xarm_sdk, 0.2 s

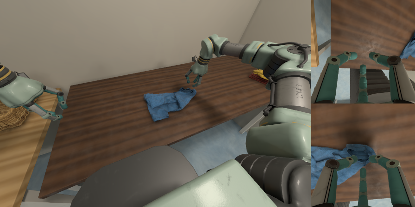R 551 -476 897, 18 1 -98, -64 -76 -12, 33, tips 0 -25 147, 21 13 146, -21 12 147. L 469 214 990, 7 -21 -98, 70 -69 20, 34, tips 0 25 147, 21 -13 147, -21 -13 147. Base. Head -22 45. Camera 101 -31 1286, 65 -26 -71, -37 -93 0
right.set_servo_cartesian([550.7, -476.4, 896.8, -173.1, -7.4, -40.8])
right.set_gripper_position(200)
right.move_thumb(0.0, -24.5, 146.7)
right.move_index(21.5, 12.7, 146.3)
right.move_middle(-21.5, 12.3, 146.9)
left.set_servo_cartesian([469.1, 214.4, 990.1, 168.7, 5.4, 44.4])
left.set_gripper_position(203)
left.move_thumb(0.0, 25.1, 146.6)
left.move_index(21.4, -12.9, 146.5)
left.move_middle(-21.4, -12.6, 146.9)
base.move(0.0, 0.0, 0.0)
head.move(-21.9, 44.9)

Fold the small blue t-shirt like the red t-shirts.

right.set_servo_cartesian([552.4, -467.2, 902.1, -173.2, -6.8, -30.8])
right.set_gripper_position(203)
right.move_thumb(0.0, -24.9, 147.0)
right.move_index(22.1, 12.7, 146.5)
right.move_middle(-21.7, 12.3, 147.1)
left.set_servo_cartesian([469.1, 214.4, 990.3, 168.6, 5.5, 44.4])
left.set_gripper_position(202)
left.move_thumb(0.0, 24.8, 146.9)
left.move_index(21.2, -12.9, 146.5)
left.move_middle(-21.3, -12.6, 146.9)
base.move(0.0, -0.1, 0.0)
